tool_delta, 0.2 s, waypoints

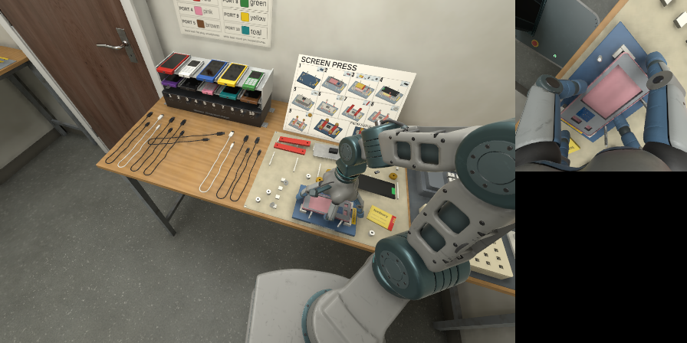R 232 652 352, -2 100 -2, 32 3 95, 66, tips 0 -42 157, 98 0 156, 0 43 157, -99 0 155. Base. Camera 691, 0 80 60, 100 0 0

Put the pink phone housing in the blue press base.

R499500502500500500485t500513497i500500500m500478493r500500500 B500500500
